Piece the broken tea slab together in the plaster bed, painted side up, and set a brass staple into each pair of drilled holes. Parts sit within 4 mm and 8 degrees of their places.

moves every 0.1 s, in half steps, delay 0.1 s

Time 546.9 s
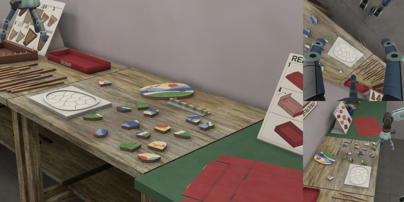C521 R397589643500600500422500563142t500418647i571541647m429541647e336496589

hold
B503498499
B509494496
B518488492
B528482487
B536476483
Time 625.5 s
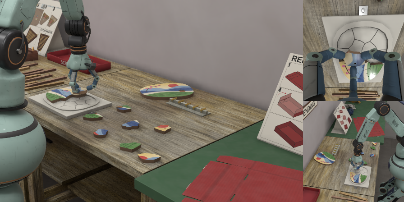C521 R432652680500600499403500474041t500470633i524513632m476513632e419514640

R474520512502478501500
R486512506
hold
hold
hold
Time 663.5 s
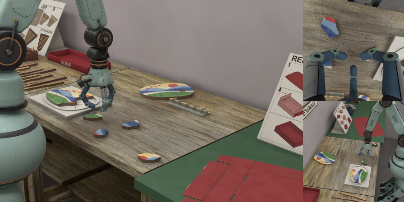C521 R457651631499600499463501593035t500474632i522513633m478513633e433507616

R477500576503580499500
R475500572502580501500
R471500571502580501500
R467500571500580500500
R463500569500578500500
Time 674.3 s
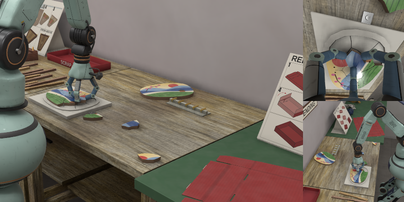C521 R434659675492600497409491461039t500473633i523514633m475514633e425519642

hold
Rt500507496i493496497m507495497
Rt500503498i497499499m503498499
Rt500499500i501500500m499500500
Rt500497500i503502500m497501500
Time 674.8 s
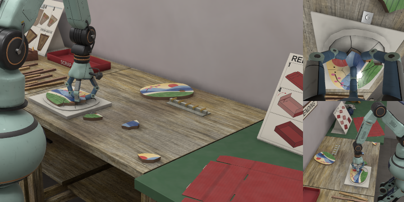C521 R434659675492600497409491460039t500473633i523515633m475514633e425519642

Rt500496500m497502500
Rm499501500
Rt500498500i501500500
hold
R500498500
R501486498
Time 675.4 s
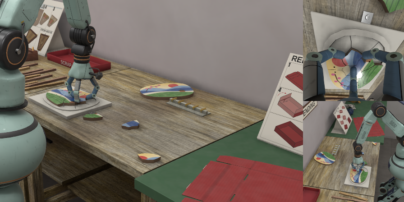C521 R434659675492600497409491460046t500469633i526516633m473516633e425519642

R508472493500502500500
R530470475499518502500
R555474454499536502500
R572486438499558502500
R580496426499574502500
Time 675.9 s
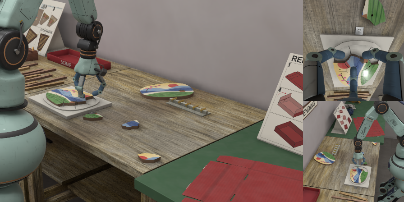C521 R442653668491600498403490479046t500469633i526516633m473516633e426514635

R580500422497582501500
R575500419497582501500
R572500415497582501500
R568500413497580501500
R566500413496580500500
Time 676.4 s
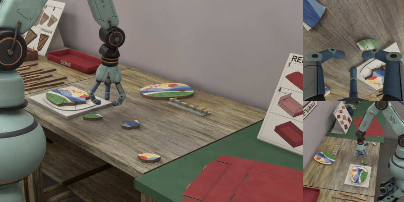C521 R463652646490599505416488554046t500469633i526516633m473516633e437512622

R563500411495582502500
R560500407495582502500
R557500405496580500500
R554500402494582499500
R550502402493582501500
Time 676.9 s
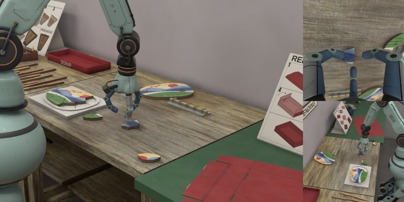C521 R479652620494599509479490597046t500469633i526516633m473516633e445512608

R546502400493580501500
R542500398493580501500
R538500398493580501500
R536500397493582501500
R530502396491582500500
